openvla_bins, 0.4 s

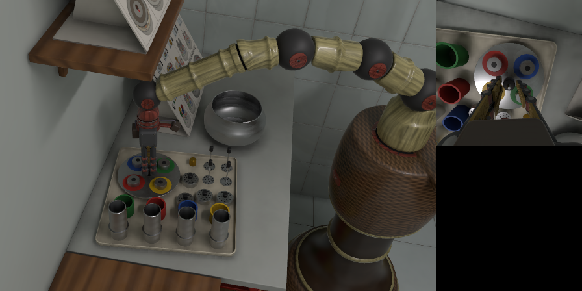R -218 60 1510, -8 72 69, -11 -70 71, 35. Camera 1168, 9 -72 -69

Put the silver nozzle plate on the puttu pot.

128 131 131 128 128 128 1
